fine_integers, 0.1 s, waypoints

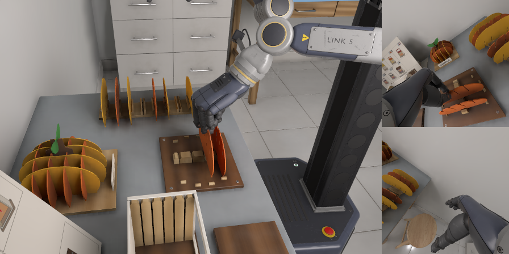R 501 -137 252, 0 0 -100, 100 0 0, 96, tips 15 -12 123, 21 106 124, 4 106 125, -13 107 122, -28 104 102. L 435 324 103, 3 -1 -100, -98 -22 -3, 0, tips 15 -39 125, 17 -51 125, 6 -45 65, -10 -42 57, -22 -41 52. Base. Camera 530 898 539, -8 -80 -60, -100 8 3
50078,-13732,25178,-22212,-22210,41,9600,1495,-1205,12306,2111,10565,12424,395,10632,12532,-1254,10668,12163,-2815,10435,10223,43525,32394,10330,-24450,19569,-472,0,1527,-3936,12494,1712,-5119,12547,640,-4455,6468,-969,-4239,5702,-2183,-4131,5201,0,0,0

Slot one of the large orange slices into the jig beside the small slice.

50074,-13782,25143,-22212,-22210,19,9600,1492,-1200,12307,2112,10562,12425,393,10631,12533,-1256,10666,12164,-2816,10434,10224,43525,32394,8930,-24339,19591,-497,0,1610,-5053,12188,1773,-4527,12348,641,-4463,6469,-975,-4254,5675,-2130,-4053,5274,-21,-15,1
